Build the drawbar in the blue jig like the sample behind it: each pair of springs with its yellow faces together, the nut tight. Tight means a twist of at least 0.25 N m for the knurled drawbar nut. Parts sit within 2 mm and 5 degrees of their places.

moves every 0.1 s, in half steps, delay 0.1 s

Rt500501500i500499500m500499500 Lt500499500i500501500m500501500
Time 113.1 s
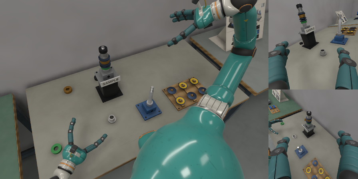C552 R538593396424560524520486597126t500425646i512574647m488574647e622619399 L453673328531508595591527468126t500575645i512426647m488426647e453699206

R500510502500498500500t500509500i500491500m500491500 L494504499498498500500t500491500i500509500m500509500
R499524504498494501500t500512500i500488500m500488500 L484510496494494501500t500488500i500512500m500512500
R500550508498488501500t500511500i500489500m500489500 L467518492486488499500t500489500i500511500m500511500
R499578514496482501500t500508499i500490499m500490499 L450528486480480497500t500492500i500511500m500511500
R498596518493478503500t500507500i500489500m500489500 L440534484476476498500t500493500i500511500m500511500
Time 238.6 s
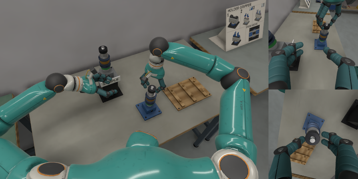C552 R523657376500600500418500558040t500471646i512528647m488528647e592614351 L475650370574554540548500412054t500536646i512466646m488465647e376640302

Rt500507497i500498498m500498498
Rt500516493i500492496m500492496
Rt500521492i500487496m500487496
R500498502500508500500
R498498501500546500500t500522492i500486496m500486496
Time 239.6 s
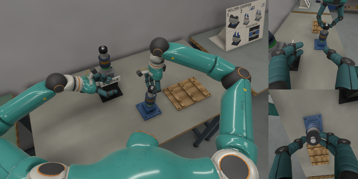C552 R524657376500600499475500597031t500474645i512523645m488523645e592613351 L475650370574554540548500412054t500536646i512466646m488465647e376640302

R498498501502608500500e503484497
R498498501502608500500
R497498503500608500500
R497498503500608500500
R499498504500608500500
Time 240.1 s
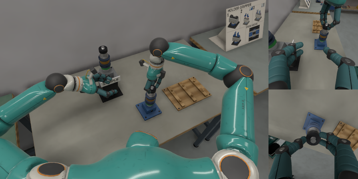C552 R523658376500600500568500573031t500474645i512523645m488523645e592610350 L475650370574554540548500412054t500536646i512466646m488465647e376640302

R499498504500608500500
R499498504500608500500
R499498504500608500500
R500498502500608500500e501482496
R500498502500608498500
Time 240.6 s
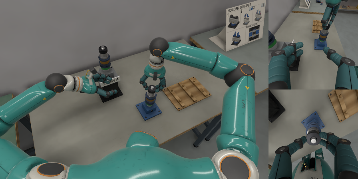C552 R523658376500600500599500483031t500475645i512523646m488523646e593608350 L475650370574554540548500412054t500536646i512466646m488465647e376640302

R500498502500608498500
R500498502500606500500
R500500502500606500500
R500500502500606500500
R500498500500606500500
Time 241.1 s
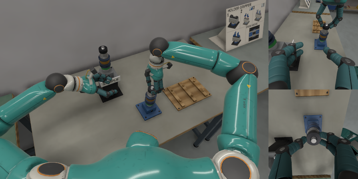C552 R523658376500600500538500407031t500475645i512524646m488524646e593605349 L475650370574554540548500412054t500536646i512466646m488465647e376640302

R500498500500606498500
R498500500500604498500e497480495
R498500500500604500500t500520493m500485495
R498498500500606500500
R498498501500606500500
